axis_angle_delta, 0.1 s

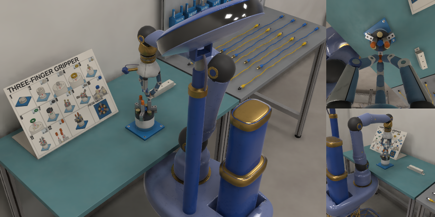R 316 -23 184, -1 0 -100, 46 -89 0, 8, tips 0 -13 146, 10 6 147, -11 6 147. Base. Camera -679 967 1170, 54 -58 -61, -73 -68 1

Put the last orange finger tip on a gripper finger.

position: 0.0 0.0 -0.9; rotation: -0.88 0.46 -0.09 4.3; gripper: 0.0; thumb: 0.0 0.5 -0.2; index: -0.6 -0.3 -0.3; middle: 0.6 -0.4 -0.3
base: 0.0 0.0 0.0
